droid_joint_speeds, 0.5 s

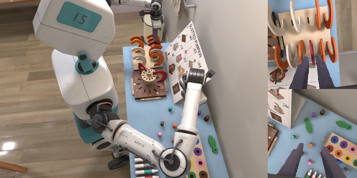R joints 120 59 -100 109 -76 95 -130, 443 -280 304, 14 0 -99, 0 -100 0, 47. L joints 103 41 -105 78 -79 86 17, 547 270 195, 0 0 -100, 32 95 0, 19. Torso joints 392. Base. Camera 83 -537 1138, 16 47 -87, 91 -41 -6

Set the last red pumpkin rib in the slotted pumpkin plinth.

[0.00, 0.00, 0.00, 0.00, 0.00, 0.00, 0.00, 0.64, -0.15, 0.00, -0.03, 0.02, -0.08, -0.16, 0.02, 0.85, 0.000, 0.000, 0.000, 0.000]
